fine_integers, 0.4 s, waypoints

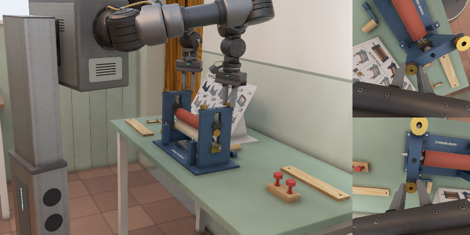R 515 -274 253, 0 0 -100, -8 100 0, 26. L 596 36 254, 0 0 -100, -53 84 0, 26. Base. Camera -563 -1186 582, 64 72 -27, 75 -66 3
51502,-27427,25347,1314,-31382,-65,2561,59630,3600,25425,-8744,30163,11,2626,0,0,0

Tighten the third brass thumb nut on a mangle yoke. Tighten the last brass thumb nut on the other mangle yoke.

51482,-27575,25382,-741,-31401,-68,4061,59638,3613,25482,-6887,30642,13,4039,-2,-1,-3
